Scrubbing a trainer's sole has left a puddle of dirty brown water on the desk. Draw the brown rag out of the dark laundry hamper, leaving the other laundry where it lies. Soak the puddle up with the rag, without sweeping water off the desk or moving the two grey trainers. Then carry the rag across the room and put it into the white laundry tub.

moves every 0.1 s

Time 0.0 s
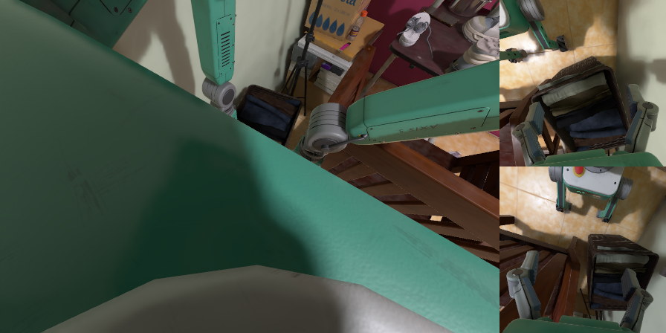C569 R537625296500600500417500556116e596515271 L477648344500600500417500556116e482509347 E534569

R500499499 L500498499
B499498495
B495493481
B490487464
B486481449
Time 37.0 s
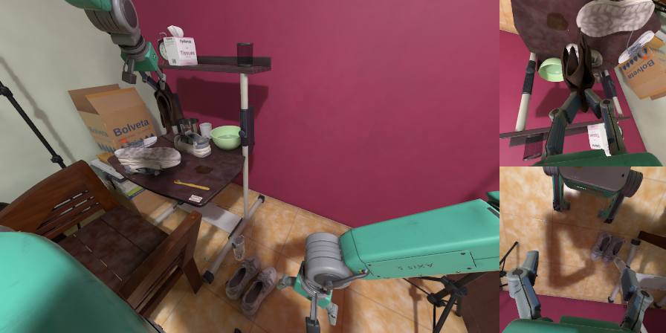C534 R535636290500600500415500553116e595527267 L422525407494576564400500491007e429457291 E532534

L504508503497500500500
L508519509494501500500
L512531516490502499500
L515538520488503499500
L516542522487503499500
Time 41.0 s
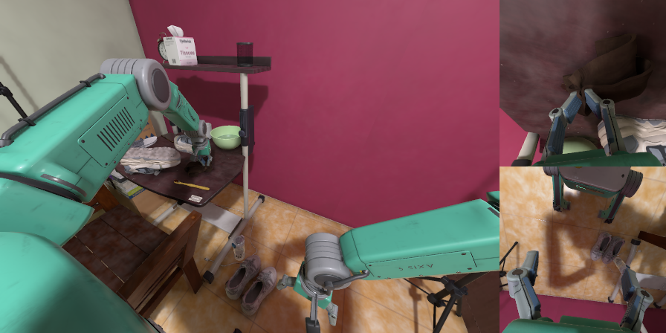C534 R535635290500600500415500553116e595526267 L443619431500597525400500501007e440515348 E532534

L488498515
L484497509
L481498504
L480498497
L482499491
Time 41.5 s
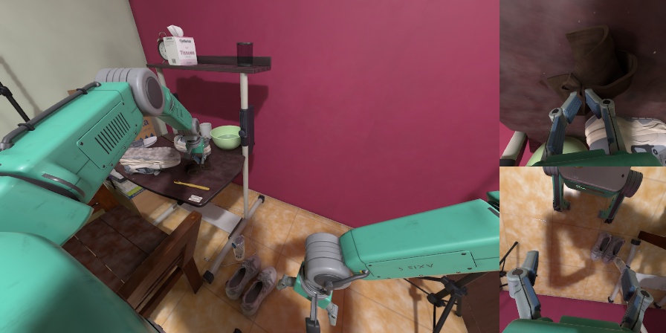C534 R535635290500600500415500553116e595526266 L434619434500597525400500501007e434519349 E532534

L487499485
L492500481
L498501480
L504501480
L511501482
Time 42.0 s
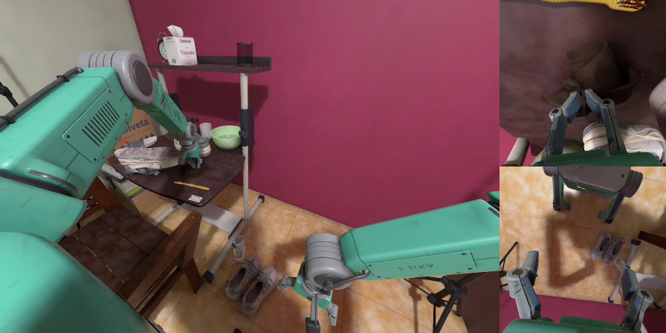C534 R535635290500600500415500553116e595526266 L432620425500597525400500501007e432512347 E532534

L516500487
L519501494
L521500500
L519499506
L516498511
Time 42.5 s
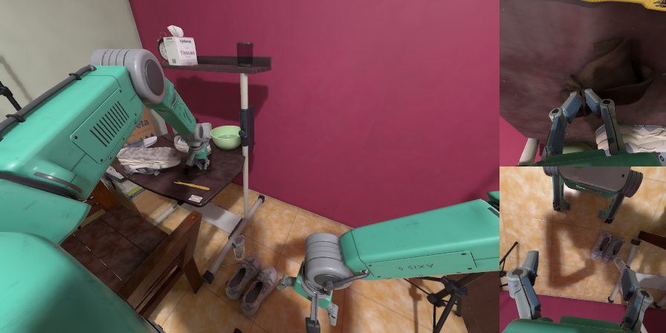C534 R535635290500600500415500553116e595526267 L441621424500597525400500501007e438511347 E532534

L510498516
L504498518
L496497518
L490497516
L484497511
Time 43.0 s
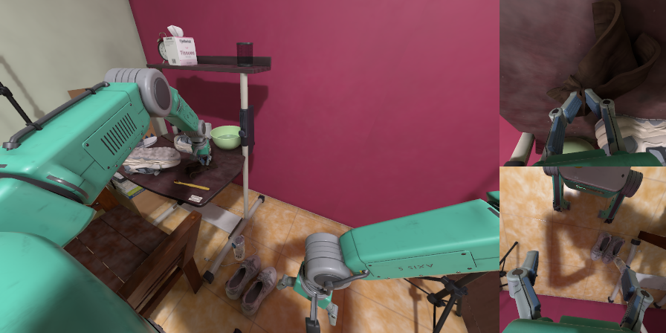C534 R535635290500600500415500553116e595526267 L441621434500597524400500501007e439519349 E532534

L481497506
L480498498
L482499493
L485500487
L490500482
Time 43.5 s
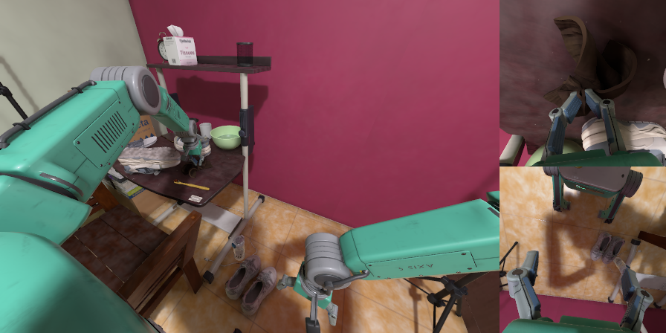C534 R535635290500600500415500553116e595526266 L432621432500597525400500501007e433518349 E532534

L496501479
L502501480
L509502482
L515502485
L520501491
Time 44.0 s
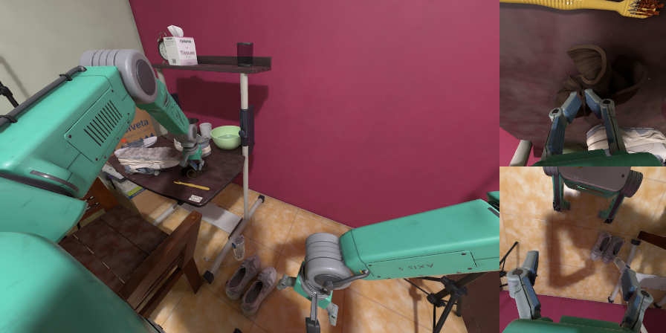C534 R535635290500600500415500553116e595526267 L435622424500597525400500501007e434511347 E532534

L521501497
L521501503
L518501506
L512500504
hold
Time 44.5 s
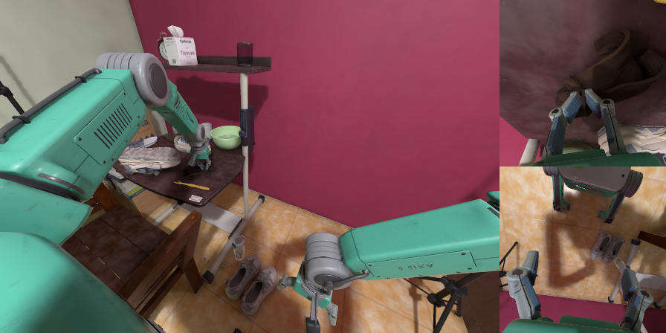C534 R535636290500600500415500553116e595526267 L442622425500597525400500501007e440513347 E532534

hold
hold
L502490500
L502477500
L502462500
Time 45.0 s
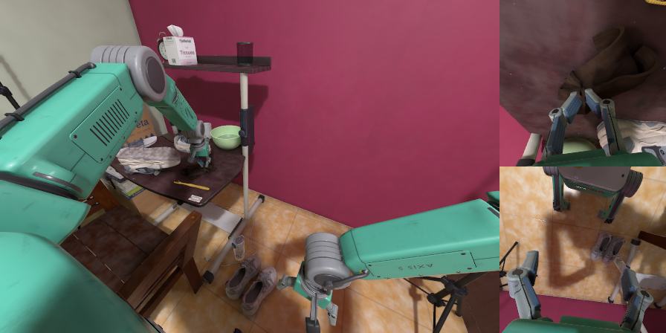C534 R535636290500600500415500553116e595526266 L442618425500597525400500501007e440510346 E532534

L501452499
L500447499
L500446499
L500446499
L502446498
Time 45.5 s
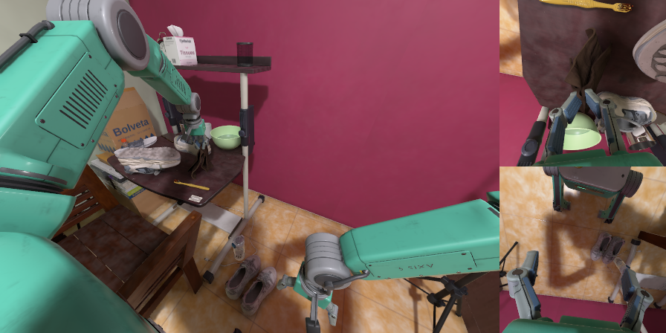C534 R535635290500600500415500553116e595526266 L443590425500597525400500501007e438495339 E532534

L505448495
L510452490499501500500
L521463480498503500500
L530474471497505500500
L534483467497505500500
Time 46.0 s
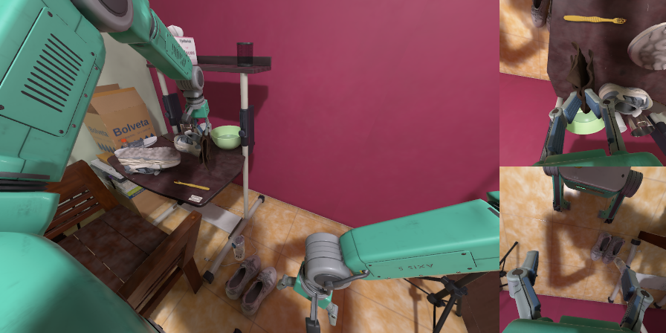C534 R535636290500600500415500553116e595526266 L452571416502597522400500506007e441482328 E532534

L533488468497505500500
L526492475498504500500
L518494483499503500500
L509496491
hold
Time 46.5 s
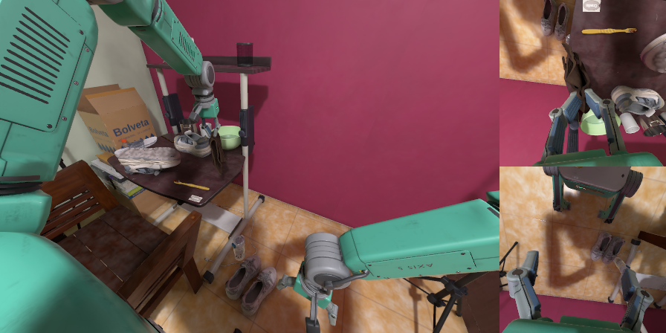C534 R535635290500600500415500553116e595526267 L462568407502598520401500511007e446475322 E532534

L500499499499500500500
hold
hold
hold
hold
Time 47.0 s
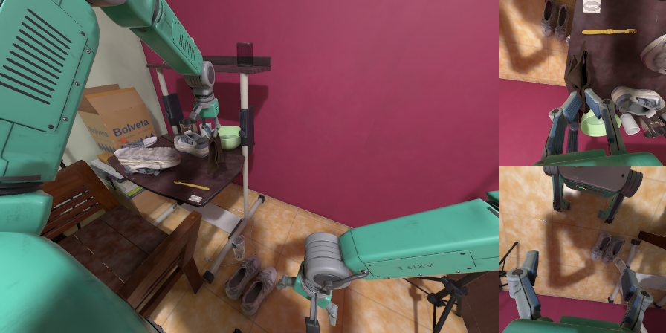C534 R535636290500600500415500553116e595526267 L462568407502598519401500511007e446476322 E532534

hold
hold
hold
hold
hold
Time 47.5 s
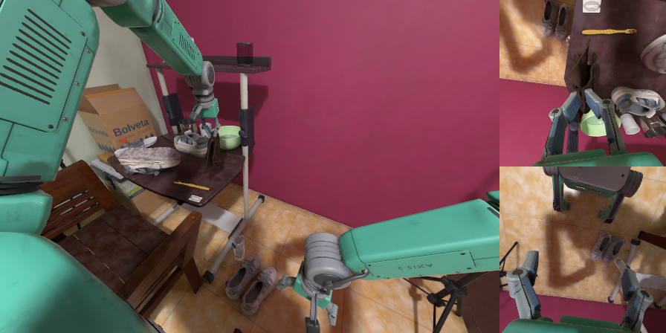C534 R535636290500600500415500553116e595526267 L462568407502598519401500511007e446476322 E532534

hold
hold
hold
hold
hold
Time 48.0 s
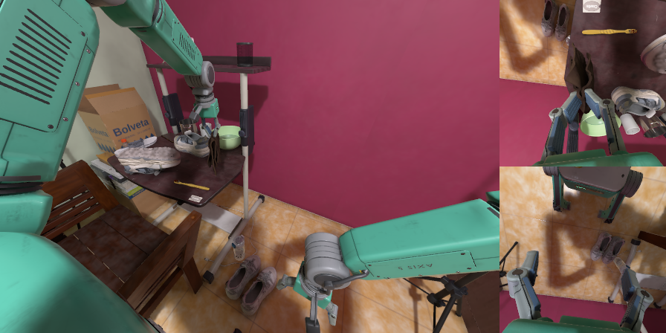C534 R535636290500600500415500553116e595526267 L462568407502598519401500511007e446476322 E532534

hold
hold
hold
hold
hold
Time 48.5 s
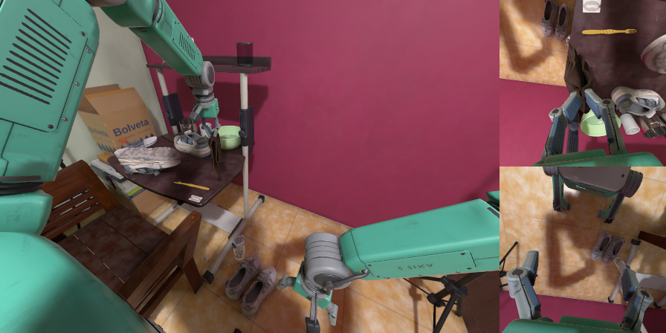C534 R535636290500600500415500553116e595526267 L462568407502598519401500511007e446476322 E532534

hold
hold
hold
hold
hold
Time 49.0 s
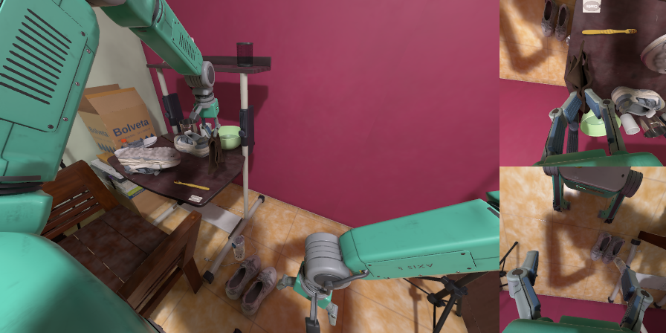C534 R535636290500600500415500553116e595526267 L462568407502598519401500511007e446476322 E532534

hold
hold
hold
hold
hold
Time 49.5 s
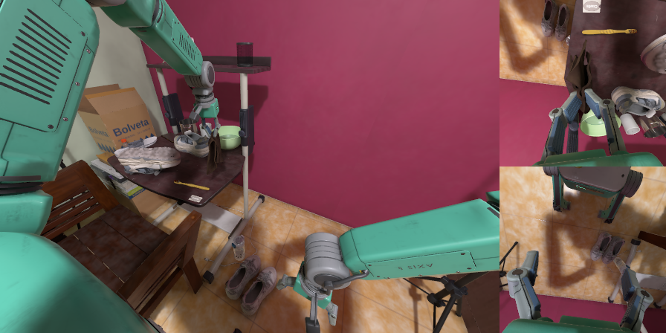C534 R535636290500600500415500553116e595526267 L462568407502598519401500511007e446476322 E532534

hold
hold
hold
hold
hold
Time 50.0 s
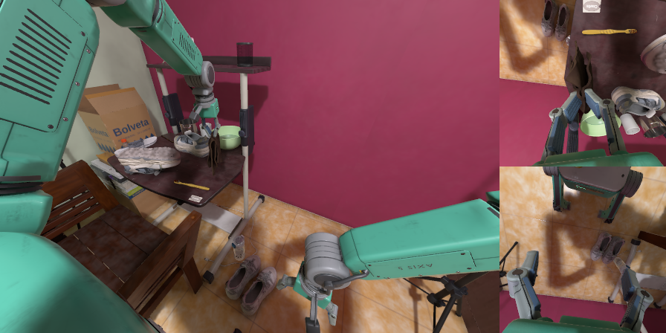C534 R535636290500600500415500553116e595526267 L462568407502598519401500511007e446476322 E532534

hold
hold
hold
hold
hold
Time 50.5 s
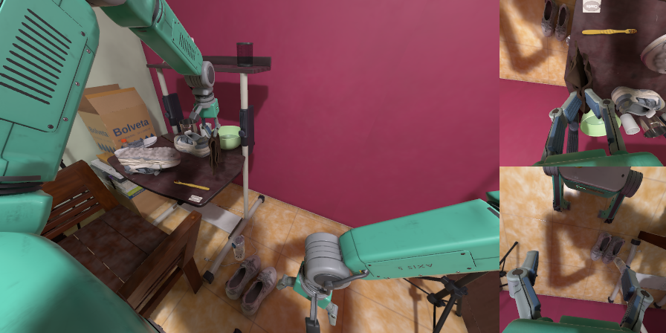C534 R535636290500600500415500553116e595526267 L462568407502598519401500511007e446476322 E532534

hold
hold
hold
hold
hold
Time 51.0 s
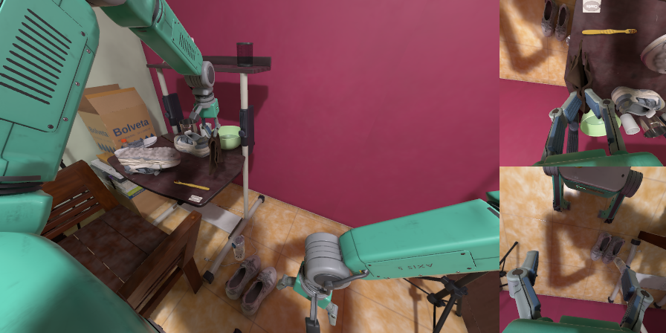C534 R535636290500600500415500553116e595526267 L462568407502598519401500511007e446476322 E532534

hold
hold
hold
hold
L504488496503502499500
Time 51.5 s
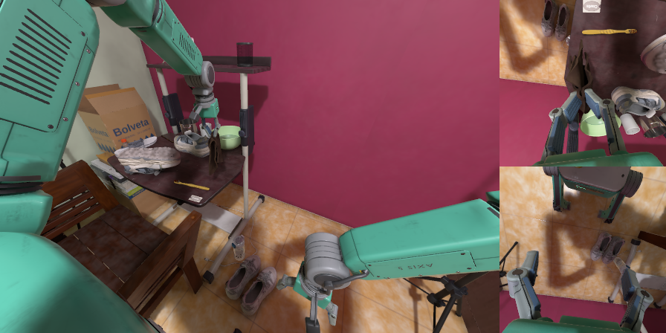C534 R535636290500600500415500553116e595526267 L462568407502598520401500511007e446476322 E532534

L509477494507503498500
L515464492510505498500
L518457490512506498500
L520453490514506497500
L520452490514506497500
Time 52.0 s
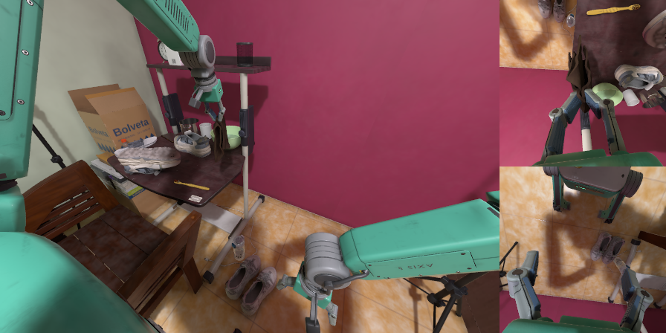C534 R535636290500600500415500553116e595526267 L469551404509593537402502519007e445465308 E532534

L521452489514507497500
L521452490514507497500
L519454490514506497500
L518458491512505497500
L514467492509504498500
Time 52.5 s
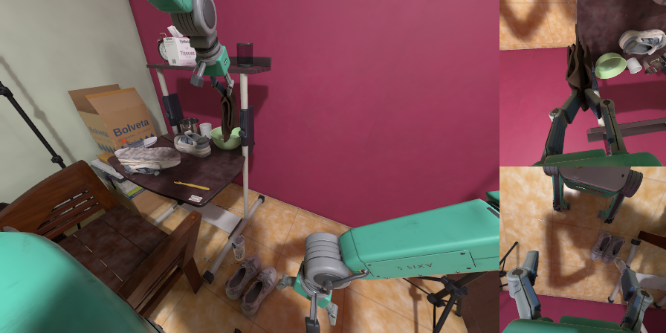C534 R535636290500600500415500553116e595527267 L480528399518580557405501530007e444457292 E532534

L510477495507503498500
L505488497504502499500
hold
hold
hold
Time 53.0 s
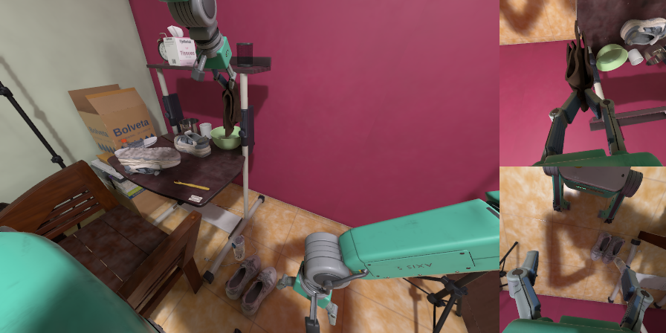C534 R534636290500600500415500553116e595527267 L482522398521576561405500532007e443456288 E532534

hold
hold
hold
hold
hold
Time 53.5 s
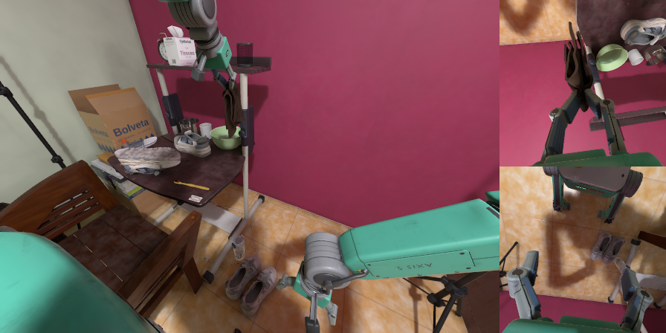C534 R534636290500600500415500553116e595527267 L482522398521576561405500532007e443456288 E532534

hold
hold
hold
B500498498
B499494496
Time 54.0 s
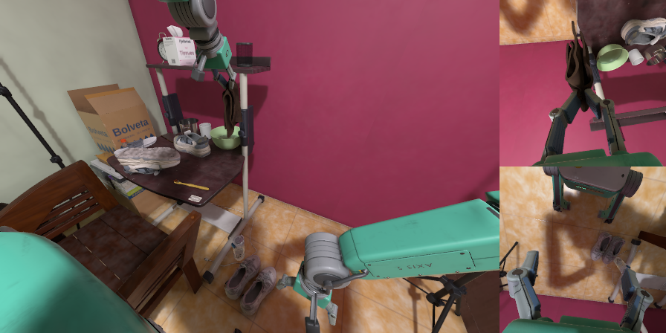C534 R535636290500600500415500553116e595527267 L482522398521577561405500532007e443456288 E532534

B497489492
B496485489
B495481485
B494477482
B492473479
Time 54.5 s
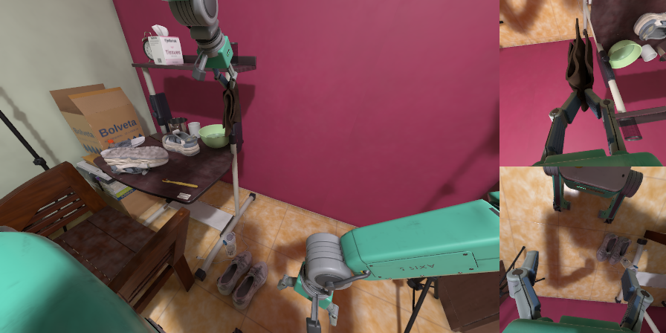C535 R535636290500600500415500553116e595526268 L483522398521577561405500532007e443456288 E532534

B491468476
B490464472
B489461469
B488458467
B487454464
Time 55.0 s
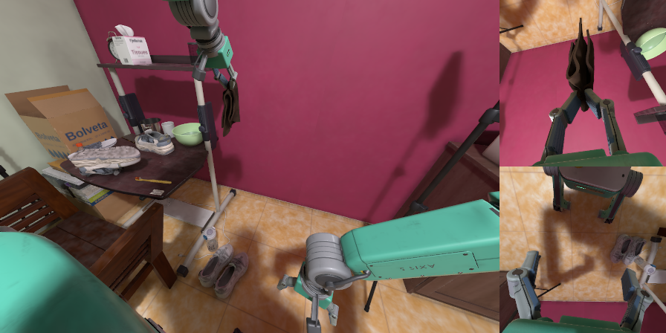C535 R535635290500600500415500553116e594526269 L483522398521577561405500532007e442456288 E532534

B485451461
B484447459
L501497497 B484444457
B483441454
B481439452
